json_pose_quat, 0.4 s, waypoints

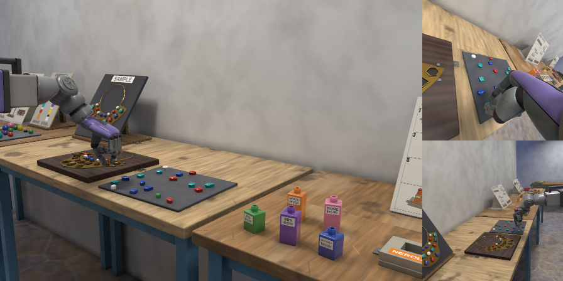R 667 -59 72, 0 0 -100, 59 -81 0, 0, tips 15 36 122, 16 58 121, 7 36 86, -9 31 78, -18 32 70. Base. Camera -114 -868 363, 84 51 -21, 52 -86 0
{"arm": {"position": [0.667, -0.059, 0.072], "rotation": [0.001, 0.951, 0.308, -0.001], "gripper": 0.000, "thumb": [0.015, 0.036, 0.122], "index": [0.016, 0.058, 0.121], "middle": [0.007, 0.036, 0.086], "ring": [-0.009, 0.031, 0.078], "little": [-0.018, 0.032, 0.070]}, "base": [0.000, 0.000, 0.000]}

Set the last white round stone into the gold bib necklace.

{"arm": {"position": [0.631, -0.098, 0.066], "gripper": 0.008, "thumb": [0.015, 0.028, 0.122], "index": [0.015, 0.067, 0.123], "little": [-0.018, 0.033, 0.071]}}
